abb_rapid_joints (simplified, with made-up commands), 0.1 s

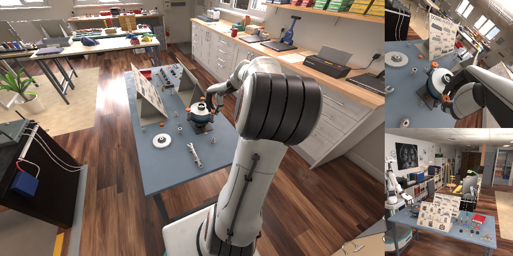R joints 35 10 102 22 56 -86, 587 -238 170, 0 -2 -100, 97 25 0, 16, tips 21 47 177, 34 86 178, 9 83 178, -14 61 79, -31 59 72. Torso joints 460. Base. Head -22 45. Camera 16 125 689, 66 -27 -71, -37 -93 0
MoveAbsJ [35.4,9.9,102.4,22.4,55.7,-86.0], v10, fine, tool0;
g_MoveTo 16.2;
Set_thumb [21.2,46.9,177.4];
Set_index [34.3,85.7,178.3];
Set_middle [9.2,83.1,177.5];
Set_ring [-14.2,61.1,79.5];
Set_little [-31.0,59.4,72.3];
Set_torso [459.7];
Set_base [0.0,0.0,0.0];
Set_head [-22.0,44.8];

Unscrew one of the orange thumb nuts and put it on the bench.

MoveAbsJ [37.1,16.4,94.1,19.7,72.2,-107.5], v400, fine, tool0;
g_MoveTo 1.0;
Set_thumb [24.0,68.5,170.9];
Set_index [32.0,75.0,175.1];
Set_middle [8.8,75.9,174.4];
Set_ring [-14.4,61.6,79.1];
Set_little [-30.4,59.1,72.8];
Set_base [0.1,-0.1,0.0];
